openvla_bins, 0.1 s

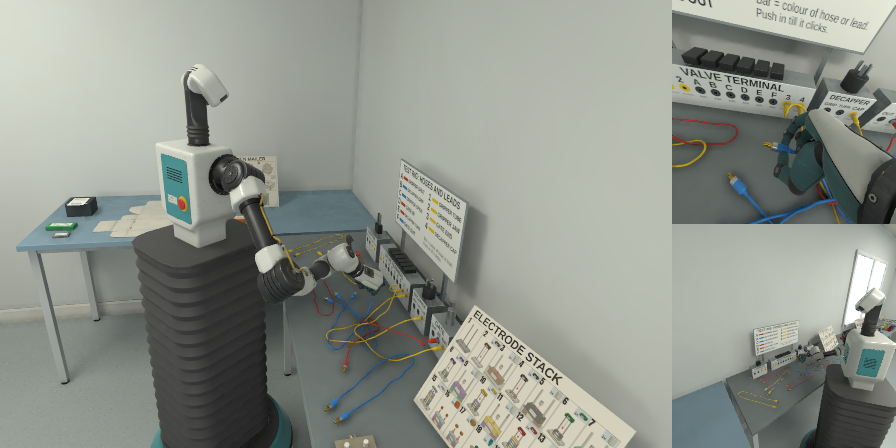R 122 234 1540, -1 69 73, 100 5 -3, 1, tips 18 35 106, 21 57 107, 6 45 62, -11 43 55, -22 42 50. Base. Camera 846, 4 -93 -37

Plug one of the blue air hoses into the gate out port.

130 128 123 125 134 129 0 129 128 127 128 128 128 128 128 128 128 128 129 128 128 128 128 128 128
